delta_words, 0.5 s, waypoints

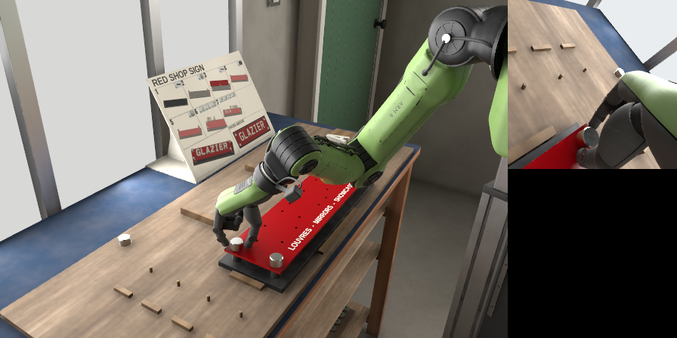R -28 512 700, 1 100 6, -100 0 9, 16, tips 15 26 124, 15 69 125, 7 44 74, -10 40 66. Base. Camera 579, 0 45 89, 100 -1 0

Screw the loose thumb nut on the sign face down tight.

R away 3 tipnear 12 cw 17 tipleft 3 close 1t501500500i500500500m500500500r500500500 B500500500
